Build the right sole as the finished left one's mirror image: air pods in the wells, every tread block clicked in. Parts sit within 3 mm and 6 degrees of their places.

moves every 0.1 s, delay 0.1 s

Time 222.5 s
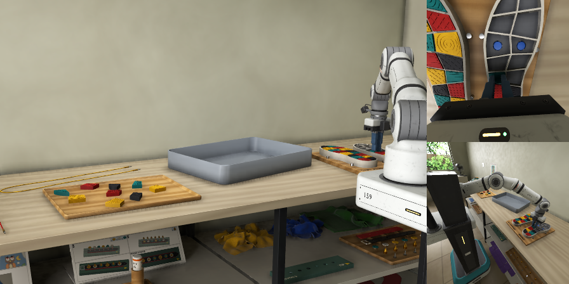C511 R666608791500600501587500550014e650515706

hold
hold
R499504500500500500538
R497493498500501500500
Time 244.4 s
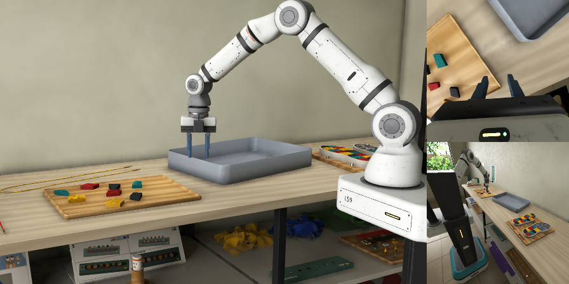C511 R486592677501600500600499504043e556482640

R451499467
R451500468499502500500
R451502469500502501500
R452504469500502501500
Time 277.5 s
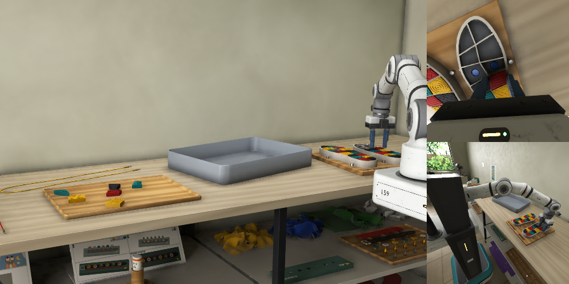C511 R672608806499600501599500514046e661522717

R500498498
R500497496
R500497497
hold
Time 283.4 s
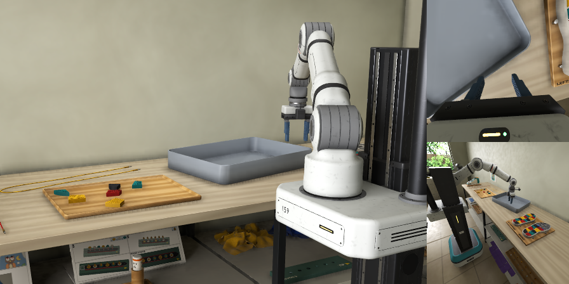C511 R578592751500600501599500515061e575497665

hold
hold
R498500499 B500500500
R492500494
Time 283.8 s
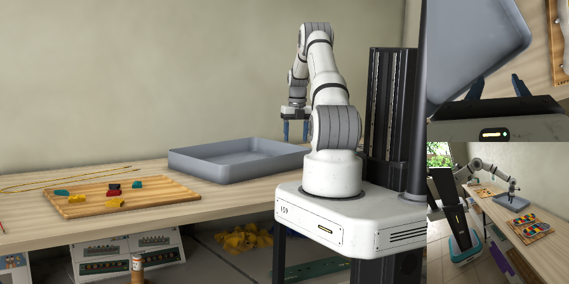C511 R577592751500600500599500515061e575497665

R482500488
R470499481
R462500476
R456500472
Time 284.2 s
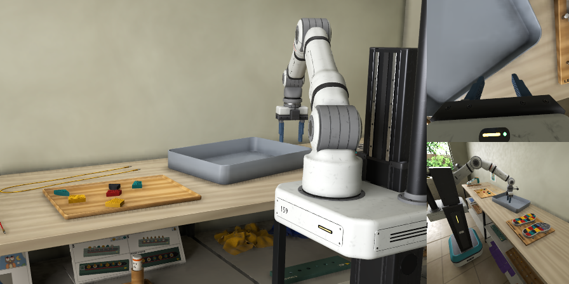C511 R571592747500600501599500516061e572493662

R453500470500499500500
R451500469
R451500469
R451500469499499501500
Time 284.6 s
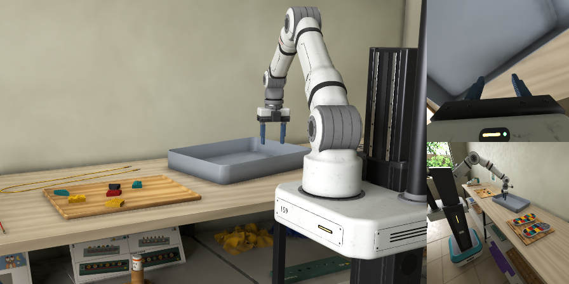C511 R552592735501600501599499516061e562485656

R452499469
R452500469
R451500468500499500500
R451500468
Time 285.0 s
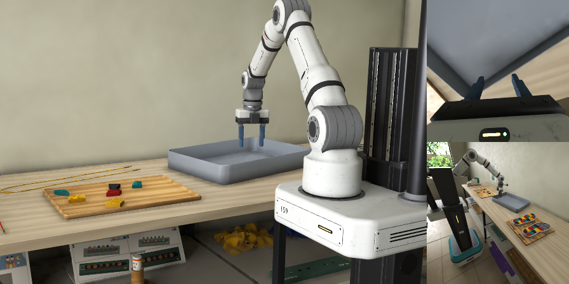C511 R529592721500600500598500517061e551480647

R451499469
R452500469
R451500469499499501500
R451500469
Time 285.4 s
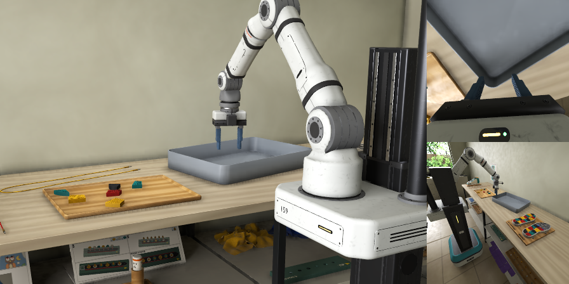C511 R511592710501600501598499518061e543478642

R452500469500499500500
R452500469500499500500
R451500469
R451500469500499501500
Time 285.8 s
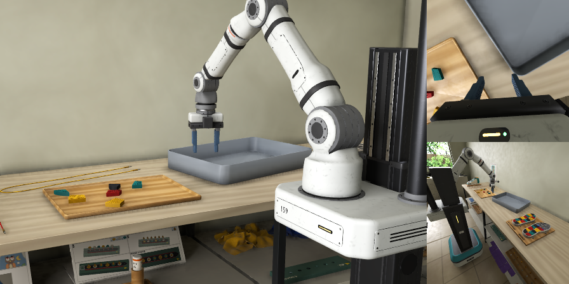C511 R491592698501600501598499520061e534478636

R452500469
R452500469499499500500
R451500469499499500500
R451500469
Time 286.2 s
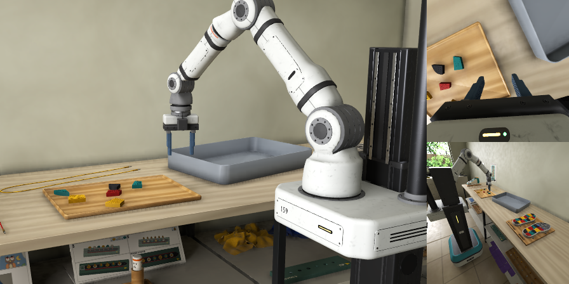C511 R469592684501600500598499521061e521481629

R452500468500499501500
R452500469
R451500469
R452500469500499500500
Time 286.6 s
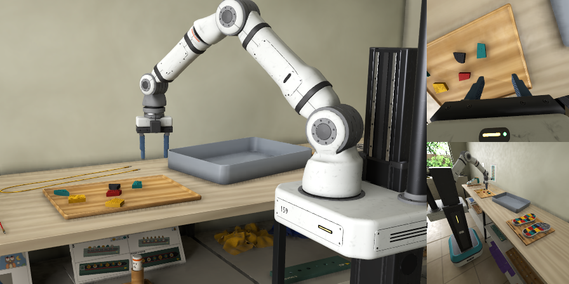C511 R451592673500600501598500522061e514484625

R452500469
R452500469
R452500469499499501500
R452502469
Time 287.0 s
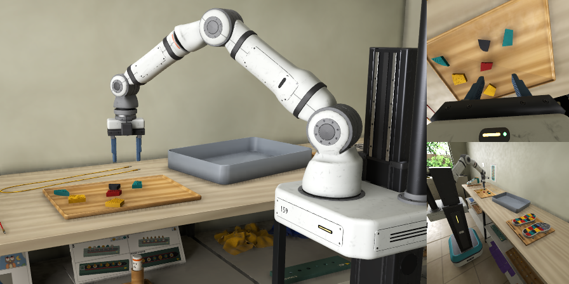C511 R431592660501600501597499523061e503491619

R452504469
R453511470500499500500
R456518472
R466525478
